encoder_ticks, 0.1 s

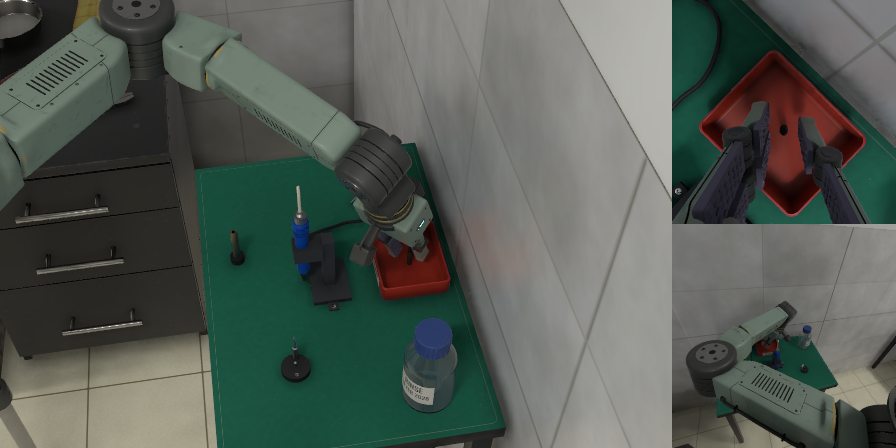R joints -60 92 97 105 113 84 84, 775 136 47, 25 28 -92, 74 -67 0, 24. Torso joints 513. Camera 619 -687 1020, 4 67 -74, 100 -8 -2
1364,3092,3156,3247,3331,3007,3005,24,513

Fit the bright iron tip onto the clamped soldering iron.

1357,3120,3125,3288,3298,3035,2988,24,513
